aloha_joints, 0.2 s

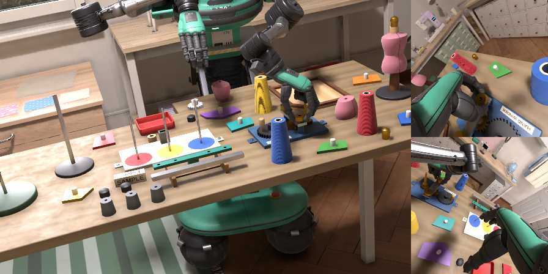R joints 89 51 -70 129 57 -92 72, 452 -95 205, 1 -1 -100, 100 0 1, 96, tips 15 -12 123, 21 106 124, 4 106 125, -13 107 122, -28 104 102. L joints 77 -6 -49 35 6 -99 96, 665 129 64, 1 -1 -100, -35 -94 0, 23, tips 15 -28 124, 24 -66 125, 7 -67 125, -10 -43 56, -22 -42 51. Torso joints 224. Camera 2001 -187 671, -91 4 -42, 11 98 -14
[1.347, -0.097, -0.862, 0.602, 0.104, -1.723, 1.673, 0.24, 0.015, -0.028, 0.124, 0.024, -0.066, 0.125, 0.007, -0.067, 0.125, -0.010, -0.043, 0.056, -0.022, -0.042, 0.051, 1.547, 0.898, -1.226, 2.253, 0.991, -1.613, 1.261, 1.00, 0.015, -0.012, 0.123, 0.021, 0.106, 0.124, 0.004, 0.106, 0.125, -0.013, 0.107, 0.122, -0.028, 0.104, 0.102, 0.224]

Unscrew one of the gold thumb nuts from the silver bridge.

[1.234, 0.070, -0.886, 0.942, 0.141, -1.684, 1.442, 0.26, 0.015, -0.028, 0.124, 0.024, -0.068, 0.125, 0.007, -0.069, 0.125, -0.010, -0.043, 0.056, -0.022, -0.042, 0.050, 1.548, 0.895, -1.227, 2.252, 0.990, -1.616, 1.262, 1.00, 0.015, -0.012, 0.123, 0.021, 0.106, 0.124, 0.004, 0.106, 0.125, -0.013, 0.107, 0.122, -0.028, 0.104, 0.102, 0.224]
